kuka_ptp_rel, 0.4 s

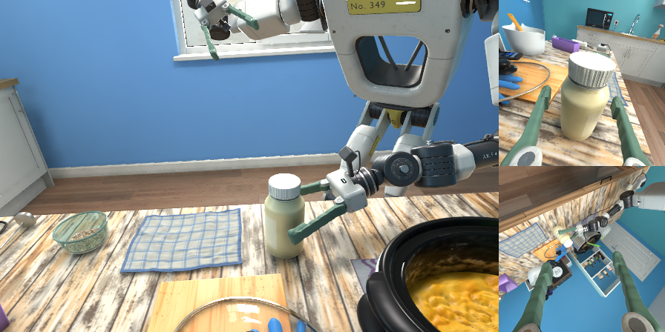R joints 90 68 -32 118 -66 30 111, 521 -246 1173, 20 83 -52, -71 49 51, 124. L joints 50 22 -34 91 -16 -18 -149, 724 91 848, 77 -56 -31, -59 -81 0, 124. Torso joints 422. Camera 1137 412 1234, -62 -64 -45, -69 72 -5

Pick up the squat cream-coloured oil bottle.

R: PTP_REL {A1 -0.04, A2 -0.05, A3 -0.05, A4 -0.02, A5 0.01, A6 -0.05, A7 -0.04}
L: PTP_REL {A1 0.03, A2 -1.31, A3 0.95, A4 -1.19, A5 -0.58, A6 0.10, A7 -1.20}
L: GRIP(104.0)
